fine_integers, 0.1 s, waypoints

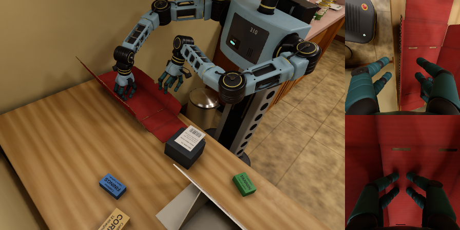R 559 -231 798, 1 0 -100, -98 -22 -1, 13, tips 18 -14 131, 19 15 131, -19 15 131, -19 -15 131. L 388 -116 873, 25 5 -97, 94 22 26, 54, tips 18 35 131, 19 -35 131, -19 -32 131, -19 36 131. Base. Camera 878 591 1541, -43 -57 -70, -85 51 11
55916,-23147,79765,-24492,19555,-38,1325,1817,-1429,13082,1857,1515,13075,-1857,1509,13080,-1857,-1482,13113,38804,-11596,87282,18456,23138,2919,5395,1838,3549,13062,1857,-3466,13111,-1857,-3199,13112,-1857,3589,13108,0,0,0

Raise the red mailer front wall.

55636,-23328,78820,-24579,19454,-70,1783,1866,-1569,13093,1857,1639,13190,-1857,1876,13191,-1857,-1387,13126,37365,-9939,88894,18540,23211,2968,5498,1838,3503,13065,1857,-3596,13112,-1857,-3518,13142,-1857,3634,13070,-31,-6,-2
